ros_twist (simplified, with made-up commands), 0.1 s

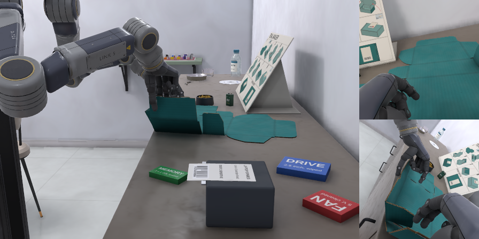R 442 -66 108, 3 13 -99, 25 96 13, 46, tips 15 16 125, 24 77 126, 6 77 125, -10 40 66, -21 39 60. L 447 158 48, 17 -44 -88, -98 -17 -11, 49, tips 15 -3 124, 15 -90 126, 6 -43 74, -10 -40 66, -21 -39 60. Base. Camera 591 -1119 342, -8 96 -26, 100 8 -1

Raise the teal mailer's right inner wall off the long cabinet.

right_twist: {linear: {x: 0.036, y: -0.015, z: 0.007}, angular: {x: 0.10, y: 0.05, z: 0.18}}
right_gripper: {position: 0.046}
right_thumb: {thumb_x: 0.000, thumb_y: 0.000, thumb_z: 0.000}
right_index: {index_x: 0.000, index_y: 0.000, index_z: 0.000}
right_middle: {middle_x: 0.000, middle_y: 0.000, middle_z: 0.000}
right_ring: {ring_x: 0.000, ring_y: 0.000, ring_z: 0.000}
right_little: {little_x: 0.000, little_y: 0.000, little_z: 0.000}
left_twist: {linear: {x: 0.000, y: 0.000, z: 0.000}, angular: {x: 0.00, y: 0.00, z: 0.00}}
left_gripper: {position: 0.049}
left_thumb: {thumb_x: 0.000, thumb_y: 0.000, thumb_z: 0.000}
left_index: {index_x: 0.000, index_y: 0.000, index_z: 0.000}
left_middle: {middle_x: 0.000, middle_y: 0.000, middle_z: 0.000}
left_ring: {ring_x: 0.000, ring_y: 0.000, ring_z: 0.000}
left_little: {little_x: 0.000, little_y: 0.000, little_z: 0.000}
cmd_vel: {linear: {x: 0.000, y: 0.000}, angular: {z: 0.00}}
